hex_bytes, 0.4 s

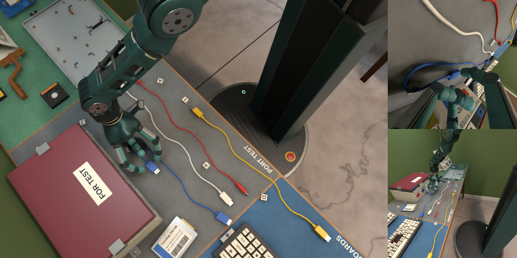R -149 774 197, 46 70 -55, 44 -72 -54, 40, tips 0 30 106, 24 14 152, -24 14 152. Base. Camera 1594, -3 94 35, 100 3 0

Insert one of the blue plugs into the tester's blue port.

7FC78F86E800800800BA0800800800800800800800800800800800800
